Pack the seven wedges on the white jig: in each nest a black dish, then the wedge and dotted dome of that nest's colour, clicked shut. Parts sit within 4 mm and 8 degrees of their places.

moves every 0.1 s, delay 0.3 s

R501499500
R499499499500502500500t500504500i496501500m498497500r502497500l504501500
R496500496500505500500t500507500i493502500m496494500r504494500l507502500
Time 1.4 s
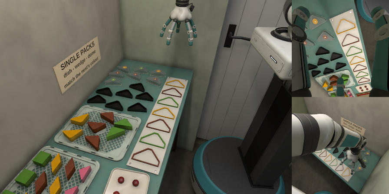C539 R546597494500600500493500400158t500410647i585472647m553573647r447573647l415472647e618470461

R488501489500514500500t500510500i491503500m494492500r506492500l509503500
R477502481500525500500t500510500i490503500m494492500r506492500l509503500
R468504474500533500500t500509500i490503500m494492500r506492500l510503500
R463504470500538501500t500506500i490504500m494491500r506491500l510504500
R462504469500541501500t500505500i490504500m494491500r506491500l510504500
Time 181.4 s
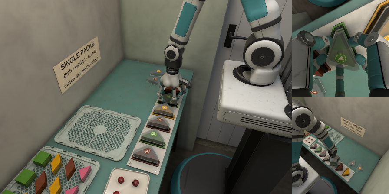C539 R535657446500600500401500514060t500464646i533490645m525531646r476530646l466487646e567499430

Rt500493500i506497501m502505500r497505500l494499500
R501499500t500493500i506497501m502506500r497506500l494499500
Rm501503500r499503500l496500500
Rt500498501i503499501m499500500
Ri502499501m499499500
R501498501
R501494501
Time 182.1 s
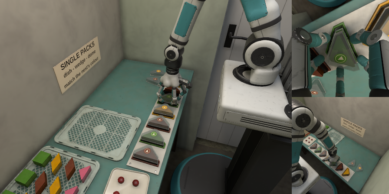C539 R535657446500600500401500513073t500456646i540487646m527536647r473536646l459486646e567499430

R501490500
R501486500
R500483502t500499500i501499500m500501500r500501500l498500500
R498485509500501500500
R495489518500502500500
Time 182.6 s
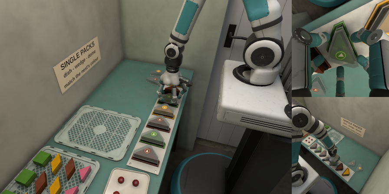C539 R535653446500600500401500513073t500456647i541487647m526535647r474536646l459486646e571497428

R490494532500503500500
R485498544500505500500
R482500552500505500500
R482500554500505500500
R482503555500505500500
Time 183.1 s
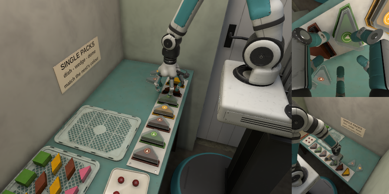C539 R530648459500600500402500518074t500455647i542486647m526536647r474537646l457486646e572497432

R482507553501505500500
R485512546501505500500
R488514537501504500500
R493512523
R497509511501501501500
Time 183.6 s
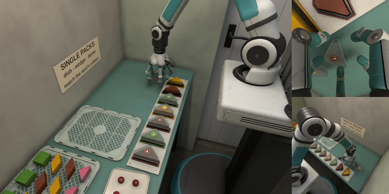C539 R520651487500600499404501527074t500455647i542486647m526536647r474537646l457486646e565507447

R499504503
hold
R501500499500500500500
R501500500
hold
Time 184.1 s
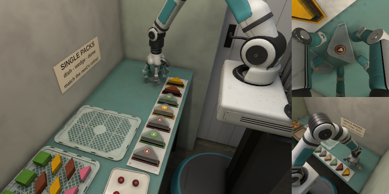C539 R518656494500600500404500529074t500455647i542486647m526536647r474537646l457486646e562511452

hold
R501503499
R501506498
R501509498
R501509499500501500500
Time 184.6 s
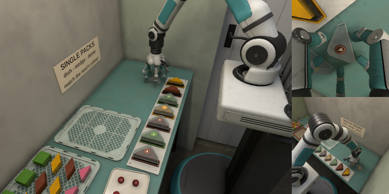C539 R518656494500600500404500529074t500455647i542486647m526536647r474537646l457486646e562511452

R500507500
R500504500
R501502500
hold
hold
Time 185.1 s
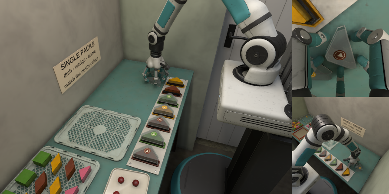C539 R518661493500600500405500530074t500455647i542486647m526536647r474537646l457486646e560514454

Rt500502500i498501500m499499500r500499500l501501500
Rt500506500i495502500m497496500r502496500l504502500
Rt500509500i492503500m495493500r505493500l508503500
Rt500511500i490504500m494491500r506491500l510503500
Rt500511500i489504500m493490500r507491500l511503500
Rt500502499i498500499m499499499r501498500l502500500
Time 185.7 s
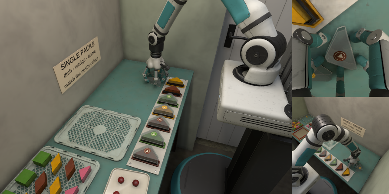C539 R518661493500600500405500530069t500459647i540487647m525534647r475535646l459487646e560514454

Rt500504497i493501497m496495497r504496498l505501498
Rt500508496i488503495m493491495r507491496l510503496
R501498499t500511496i485504495m491488495r509489495l513504495
R501492499i486504495m492489495
R501485500i487503495
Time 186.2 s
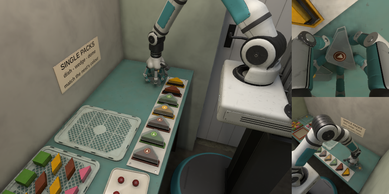C539 R518661493500600500405500530057t500465646i534489647m521529646r478530647l465489646e560514454

R501478500m492490496r508490495
R502473498500499500500
R506475493500497500500
R512481486500495500500
R521490477500493500500
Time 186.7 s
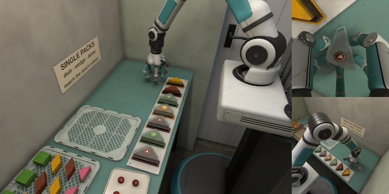C539 R518654493500600500405500530055t500465646i533490646m521528646r478529646l466489646e562511452

R528497469500491500500
R533500463500489500500
R535501461500488500500
R531503465500489499500
R525504473499491499500
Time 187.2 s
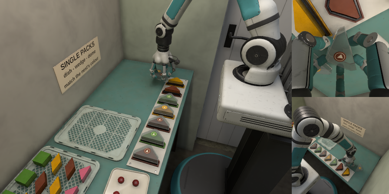C539 R528648482500600500402500518055t500465646i533490646m521528646r478529646l466489646e570502444

R516504483499494500500
R509502492
R504501497
hold
hold
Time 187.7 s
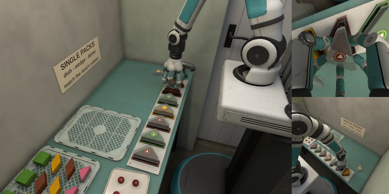C539 R541649467500600500400500502055t500465646i533490646m521528646r478529646l467489646e576497437

hold
R500503499500499500500i487502495m492491496r509491496l510504496
R500507499
R501510499
R501511500
R501510500
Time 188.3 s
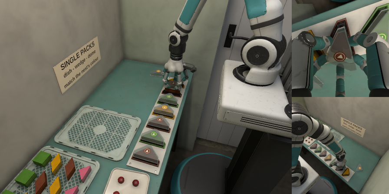C539 R541651467500600500400500501055t500465646i533490646m521528646r478529646l466489646e575497437

R501508500
R501506500
R501505500
R501505500
R501507500
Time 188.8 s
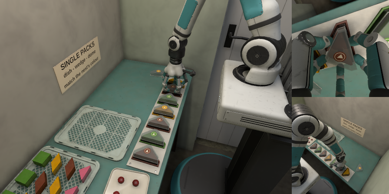C539 R541656467500600500400500501056t500465646i534490646m522528646r478530646l465489646e571500441

R501508500i486501496m490491496l512504496
Ri486504495m491490495r507490496
R501507499
hold
hold
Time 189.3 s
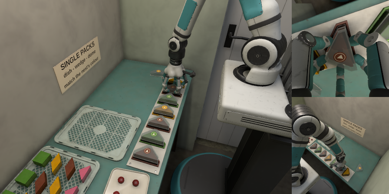C539 R541657467500600500400500501056t500465646i534490646m522528646r478529646l465489646e571501441

R501503500
R501500500t500507498i490502497m493492497r506492497l509503497
R501500499t500502499i496501499m498497499r502497499l503501499
R501500499t500499500i499500500m500500499r500501500l499500500
Ri501500500m500501500
R501500500m500501500r500501500
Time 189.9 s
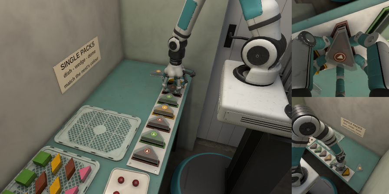C539 R541657467500600500400500501056t500465646i534490646m522528646r478530646l465489646e571500441

Rt500499500i501500500m500501500l499500500
Rt500497500i502499500m501502500r499502500l498499500
Rt500493500i505497500m503505500r496505500l494498500
Rt500493500i505497500m503506501r496506501
Rt500496500m502504501r498504501l497499501
Rr500501500
Rr501499500
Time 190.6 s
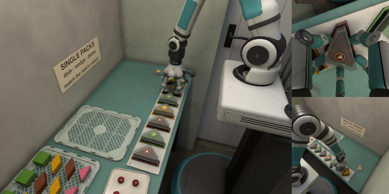C539 R541657467500600500400500501069t500458646i540488646m525533646r474535646l459487646e571500441

R501498500
R501494500
R501490500
R501486500
R500483502t500499500i501499500m500501500r499501500l499499500
R497484509500499500500
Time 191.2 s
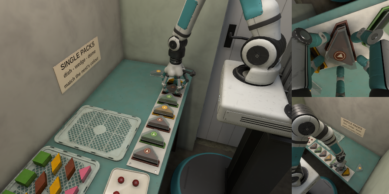C539 R541655467500600500400500501072t500456647i542487646m526535647r474535647l458487647e573499440

R494488518
R490494532500498500500
R485498545500497500500
R482500553500496500500
R481501556500496500500
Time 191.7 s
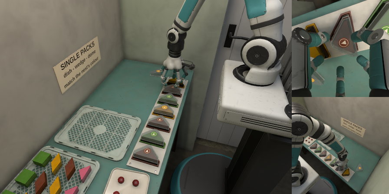C539 R539648472500600500400500500073t500455647i542486646m526536647r474536647l458486647e576497437

R482503556501496500500
R482507554501496500500
R484511547501496500500
R488514538
R493512524501499501500
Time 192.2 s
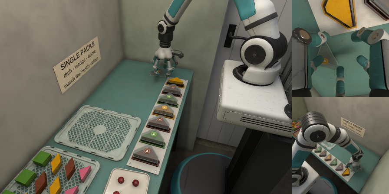C539 R529649501500600500400500492074t500455647i542486646m526536647r474536647l457486647e571506451

R497509511500499501500
R499504503
hold
R500499499501500500500
hold
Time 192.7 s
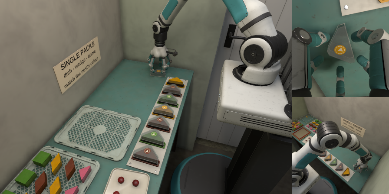C539 R524656516500600499401500489074t500455647i542486646m526536647r474536647l457486647e566517463

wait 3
R501499499
hold
hold
R501502498
R501506498
R501509498
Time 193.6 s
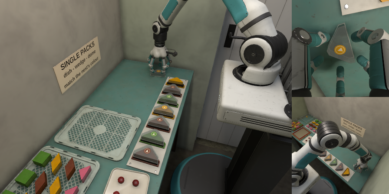C539 R524656516500600500401500489074t500455647i542486646m526536647r474536647l457486647e566517462

R501510499
R501507500
R500504500
R501502499
hold
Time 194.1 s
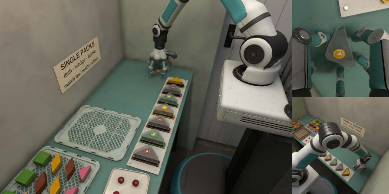C539 R524660515500600500401500489074t500455647i542486646m526536647r474536647l457486647e564519464

hold
Rt500502500i499500500m499498500r501499500l502501500
Rt500505500i495502500m497495500r503496500l505502500
Rt500508500i492503500m495493500r505493500l509503500
Rt500510500i490503500m494491500r506491500l510503500
Rt500511500i489503500m493491500r507491500l511504500
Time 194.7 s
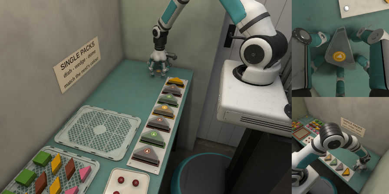C539 R524661515500600500401500489072t500456647i542486646m526535647r474536647l458486647e564519464

Rt500501499i498501499m498498499r501498499l503501499
Rt500503498i493502497m495494496r504494497l508503496
Rt500507496i488504494m492490494r508490494l513504494
R500498500t500509497i487504495m491489495
R500492500t500508497
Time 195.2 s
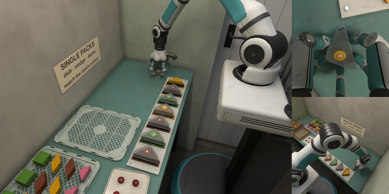C539 R524661515500600500401500489058t500464647i535489647m522530648r478530647l465488648e564519464

R501485499i489503496m492491496
R501477499
R502472498
R507475492500501500500
R513482485500502500500
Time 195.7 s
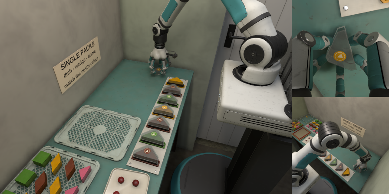C539 R524657515500600500401500489055t500465646i534489646m521528646r479529646l467489646e565518463

R522490475500504500500
R529496467500505500500
R534500461500505500500
R536502459499504500500
R532503463499504500500
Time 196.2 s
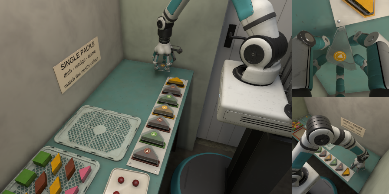C539 R532647505500600500400500494055t500465646i534489646m521528646r479529646l467489646e573506454

R526503471500504499500
R516503481500503499500
R508502490
R504502497
hold
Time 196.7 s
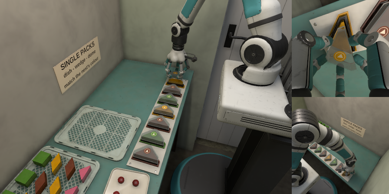C539 R547649489500600500400500501055t500465646i534489646m521528646r479529646l467489646e579500447

Ri489502496r508492496l511505496
hold
hold
R500503499
R500507499500499500500
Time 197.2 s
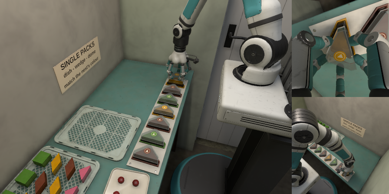C539 R548650487500600500400500501055t500465646i534489646m521528646r479529646l467489646e579499446

R500510499
R500510500
R501509500
R501508500
R501506500m490491495
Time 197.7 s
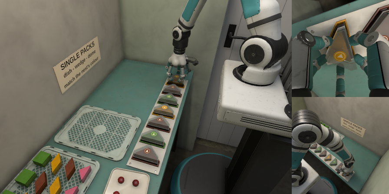C539 R548653487501600500400501500055t500465646i534489646m522528646r479529646l466489646e578501448

R501505500
R501505499
R501506499
R501507499i487501496m489492496
R501508499
